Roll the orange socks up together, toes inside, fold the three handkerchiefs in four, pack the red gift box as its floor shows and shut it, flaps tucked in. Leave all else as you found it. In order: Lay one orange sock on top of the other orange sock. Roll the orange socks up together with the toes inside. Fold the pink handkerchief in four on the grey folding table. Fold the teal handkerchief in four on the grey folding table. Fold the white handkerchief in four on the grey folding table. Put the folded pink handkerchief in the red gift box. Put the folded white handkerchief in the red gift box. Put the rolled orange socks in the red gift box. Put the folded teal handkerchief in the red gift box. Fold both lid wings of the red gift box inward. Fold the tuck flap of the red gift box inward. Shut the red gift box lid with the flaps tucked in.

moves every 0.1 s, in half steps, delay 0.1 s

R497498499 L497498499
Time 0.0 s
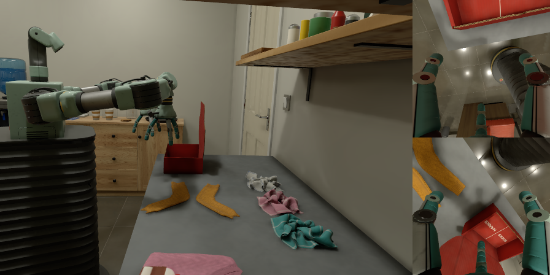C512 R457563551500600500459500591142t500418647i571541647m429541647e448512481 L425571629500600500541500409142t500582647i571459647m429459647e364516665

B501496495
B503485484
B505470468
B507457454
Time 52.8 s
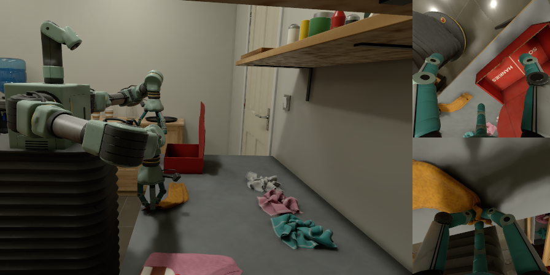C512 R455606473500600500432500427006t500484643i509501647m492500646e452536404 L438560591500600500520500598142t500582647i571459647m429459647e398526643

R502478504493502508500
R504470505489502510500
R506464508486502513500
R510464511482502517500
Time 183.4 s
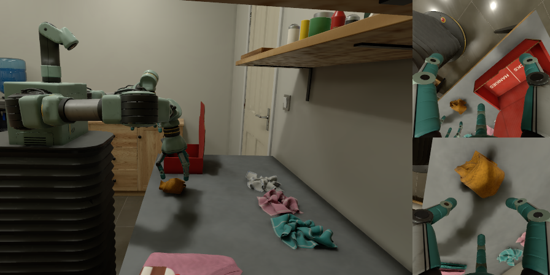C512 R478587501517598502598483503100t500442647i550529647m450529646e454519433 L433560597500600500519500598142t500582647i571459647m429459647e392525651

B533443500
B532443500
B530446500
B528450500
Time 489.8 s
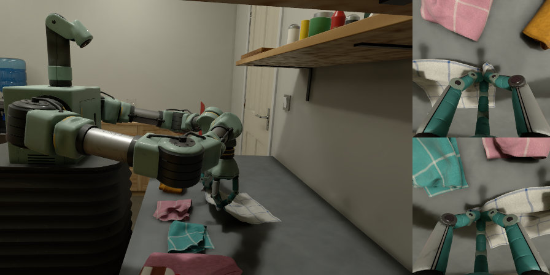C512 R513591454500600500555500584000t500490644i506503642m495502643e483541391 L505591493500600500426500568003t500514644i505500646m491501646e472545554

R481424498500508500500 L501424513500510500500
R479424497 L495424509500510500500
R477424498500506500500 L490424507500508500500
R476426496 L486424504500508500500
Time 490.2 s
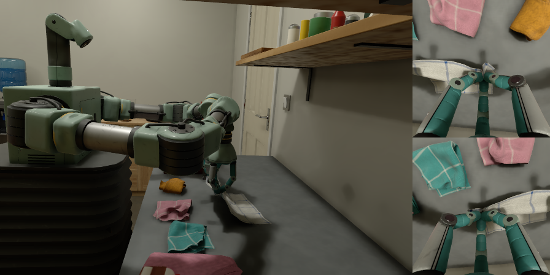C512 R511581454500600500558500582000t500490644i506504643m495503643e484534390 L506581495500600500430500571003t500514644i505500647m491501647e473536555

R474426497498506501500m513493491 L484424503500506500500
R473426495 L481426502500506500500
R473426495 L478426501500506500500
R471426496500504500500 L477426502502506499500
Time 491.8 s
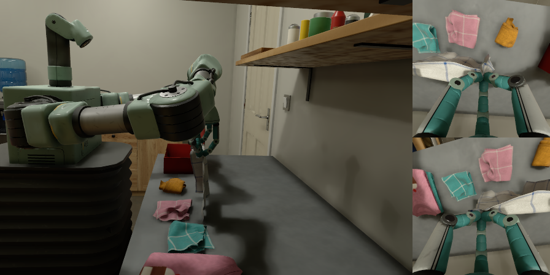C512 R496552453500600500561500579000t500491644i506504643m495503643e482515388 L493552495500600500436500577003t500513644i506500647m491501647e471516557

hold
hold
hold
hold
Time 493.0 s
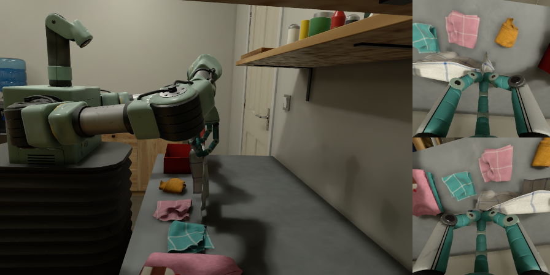C512 R496552453500600500561500579000t500491644i506504643m495503643e482515388 L493552495500600500436500577003t500513644i506500647m491501647e471516557

R506516499 L507516501
R514528502 L515528499
R523536502 L522536501
R532544503499500498500m513492491 L531544501501498497500
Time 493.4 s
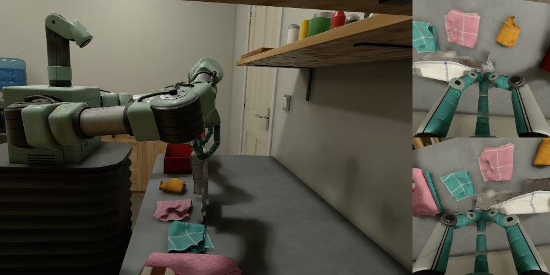C512 R498555453500600500561500579000t500491644i506504643m495503643e483516388 L495555494500600500436500577003t500513644i506500647m491501647e472517557

R540546501 L539546504
R547546502500500496500 L548544504500500496500
R552542502499500494500 L553542504499500494500
R555540503500500491500 L555542505498500492500
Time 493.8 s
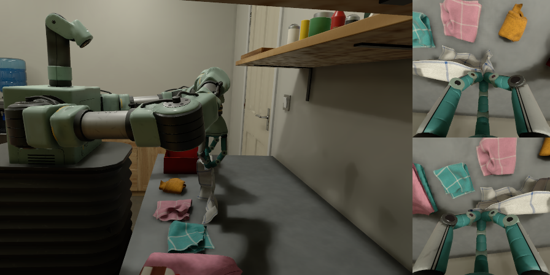C512 R504561454501600500561499579000t500491644i506504643m495503643e483520389 L501561495501600500436501577003t500513644i506500647m491501647e472521556

R556540502500500491500 L555540505499500489500
R556540502502500490500 L555540505499500489500
R556542502502500490500 L555540505499500489500
R556542502501500488500 L555542505499498489500
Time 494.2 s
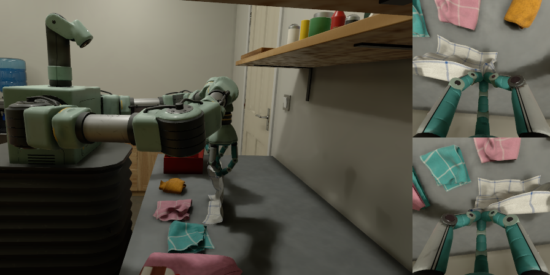C512 R513568454505600501561496579000t500491644i506504643m495503643e484524390 L510568495506600499436504577003t500513644i506500647m491501647e473525555

R555542503501500488500 L554544506499498489500
R555544503501500488500 L554544508499500489500
R555544503501500488500 L554544506499500489500
R554544501501500488500 L554544506499500489500
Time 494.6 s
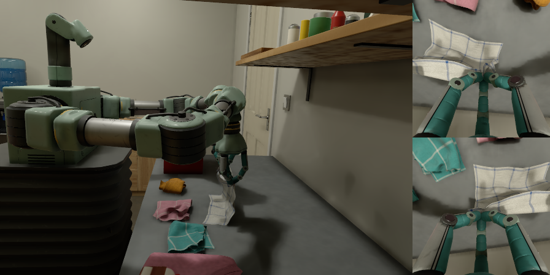C512 R522574455510599502561492579000t500491644i506504643m495503643e484528392 L519574496510599499436508576002t500513644i506500647m491501647e474529554

R555544500501500488500 L554542506499500489500
R555544500499500489500 L554542506499500489500
R554542501500500491500 L554542506499500489500
R552540502500500491500 L552540507500498491500
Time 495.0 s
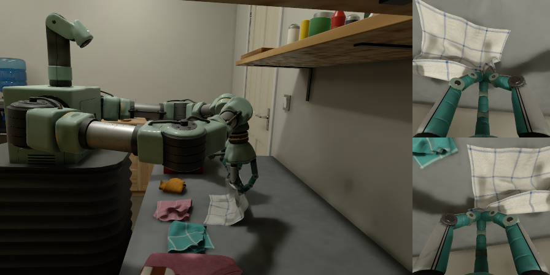C512 R531581456516599502561489579000t500491644i506504643m495503643e485533394 L528581496515599498437511577002t500513644i506500647m491501647e474534552

R547536500500500491500 L546538505500498491500
R539530499 L537530504
R530524499 L529524504501500493500
R518516500500500496500 L518514505
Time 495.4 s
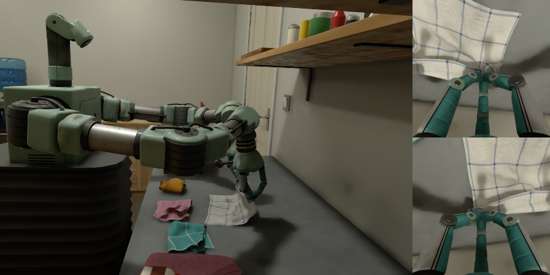C512 R538586456519598503560486578000t500491644i506504643m495503643e485536397 L535586497519598498437514576002t500513644i506500647m491501647e475538549

R508508498 L510508502
hold
hold
L498500501
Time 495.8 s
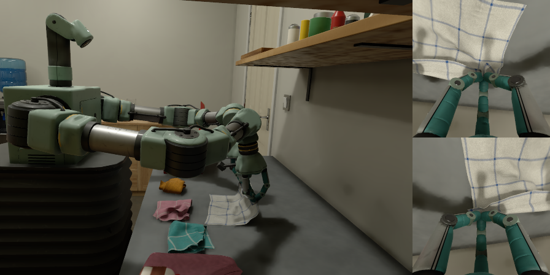C512 R540587456521598503560485578000t500491644i506504643m495503643e485537398 L537588497521598498437515576002t500513644i506500647m491501647e475539548

hold
R499502498
R504500500
R512500501 L499500503
R520500504499498498500
R526502508 L501504506500498500500
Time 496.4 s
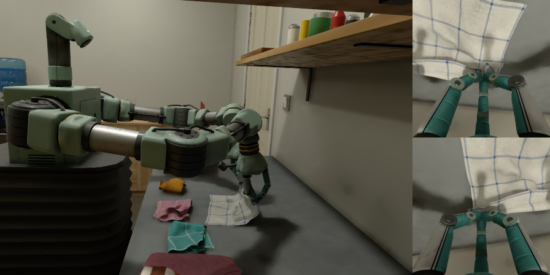C512 R540588456521598503560485578000t500491644i506504643m495503643e485538399 L537588497521598498437515576002t500513644i506500647m491501647e475539548

R527506511501496497500 L502510510498496501500
R525512515499496498500 L504518514
R513520514500496500500 L507528514498494501500
R500526513499496503500 L506536513498494501500
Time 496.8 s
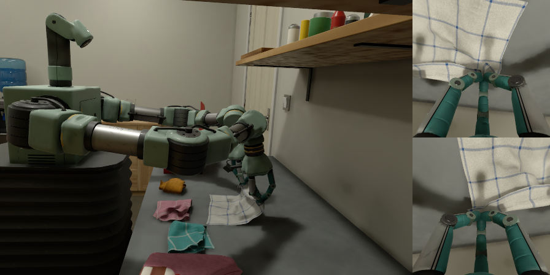C512 R545589458521598503559484579000t500491644i506504643m495503643e486538403 L538590499521598498436515575002t500513644i506500647m491501647e475540548

R486532509498496505500 L501538513498492501500
R477534508497498508500 L496536511
R469532506498498510500 L490532511500494504500
R463530506498500510500 L483528510502496508500
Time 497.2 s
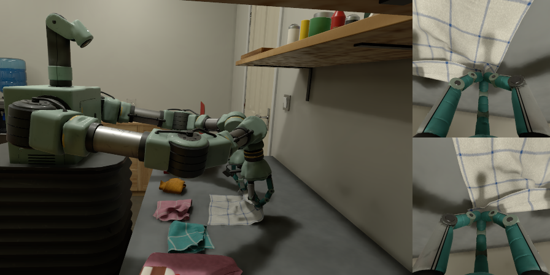C512 R544593460519598503558486581000t500491644i506504643m495503643e486540405 L539595500520598498433515573002t500513644i506500647m491501647e474544548

R460528503499500512500 L477524508501496511500
R459526502499500512500 L474522506501498513500
R458524500497502512500 L470518503501498513500
R455522499497502512500 L469516504501498511500
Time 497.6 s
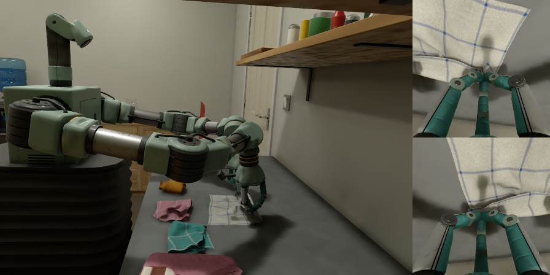C512 R538599461512599502558491581000t500491644i506504643m495503643e486543405 L535600502514599498431511572002t500513644i506500647m491501647e473546549

R455520499498504514500 L468514502501496511500
R453516498498504514500 L466512503501496511500
R455512499498504514500 L467508500502496508500
R459510497 L469506499501496506500
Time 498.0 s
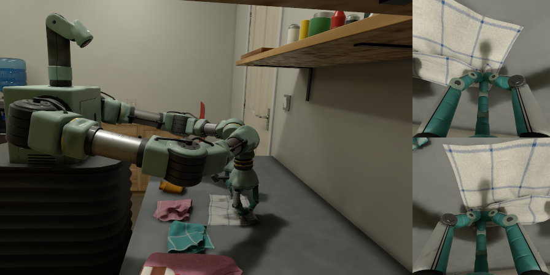C512 R532602461506600501560495580000t500491644i506504643m495503643e485545404 L531602502509600499430508571003t500513644i506500647m491501647e473547550

R465506496498502510500 L473502499501496506500
R471504496 L478500499
R480500496500502504500 L485498501
hold
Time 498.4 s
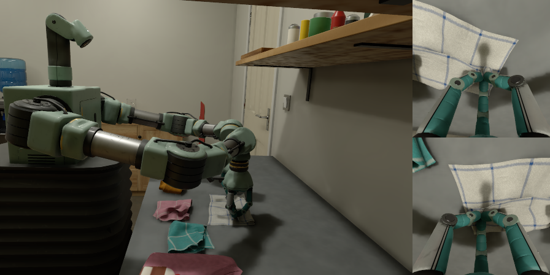C512 R526604461501600500561500579000t500491644i506504643m495503643e485546403 L527604502506600499428505569003t500513644i506500647m491501647e472548551

R495498498
hold
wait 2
R493496499 L494496501e501510493
R488496497 L489496501501500502500e500508496
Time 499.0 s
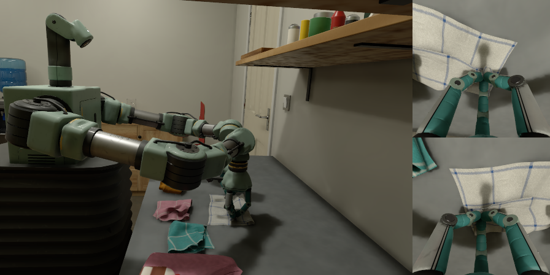C512 R525604461500600500562500579000t500491644i506504643m495503643e485546403 L526604502505600499428504569003t500513644i506500647m491501647e472548551

R480494496498502501500 L484496499
R473494495 L479494499502502504500
R469494495497504499500 L472494498502502504500
R464494495499506498500 L468494497502502504500
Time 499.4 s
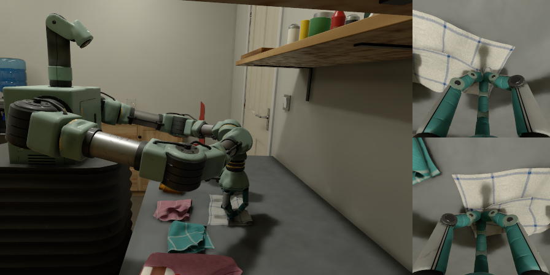C512 R522604461500600500562500578000t500491644i506504643m495503643e484546401 L524604502504600499428503570003t500513644i506500647m491501647e472549552

R462496494 L466496498502502504500
R460496495500506500500 L465496496502502504500
R460498495 L465498496502502504500
R459500493500506500500 L465498496
